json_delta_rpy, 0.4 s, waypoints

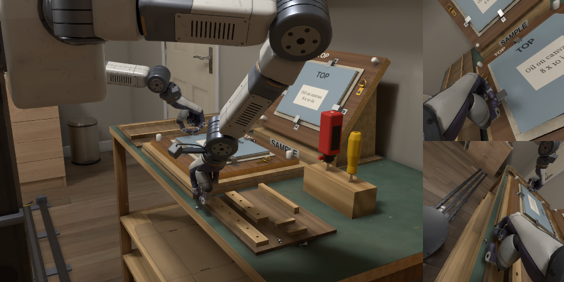R 342 -72 23, 0 0 -100, 11 99 0, 9, tips 18 30 106, 18 64 108, 7 44 74, -10 40 66, -22 39 60. L 511 350 58, 1 -3 -100, -100 0 -1, 0, tips 18 -35 106, 19 -54 108, 7 -44 71, -10 -41 64, -21 -39 57. Base. Camera -82 -974 493, 43 85 -30, 89 -45 0

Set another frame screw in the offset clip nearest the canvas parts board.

{"right": {"position": {"x": -0.1, "y": 0.0, "z": 0.0}, "grip": 0.10, "thumb": {"thumb_x": 0.0, "thumb_y": -0.4, "thumb_z": 0.0}, "index": {"index_x": 0.0, "index_y": 0.1, "index_z": 0.0}, "middle": {"middle_x": 0.0, "middle_y": 0.0, "middle_z": 0.1}, "ring": {"ring_x": 0.0, "ring_y": 0.0, "ring_z": -0.4}, "little": {"little_x": 0.2, "little_y": 0.0, "little_z": 0.1}}, "left": {"position": {"x": 0.6, "y": 0.7, "z": -3.6}, "thumb": {"thumb_x": 0.1, "thumb_y": -1.1, "thumb_z": -0.6}, "index": {"index_x": 0.2, "index_y": 1.1, "index_z": -0.5}, "middle": {"middle_x": -0.1, "middle_y": 0.1, "middle_z": 0.3}, "ring": {"ring_x": -0.1, "ring_y": -0.1, "ring_z": 0.5}, "little": {"little_x": 0.3, "little_y": 0.0, "little_z": -0.2}}}
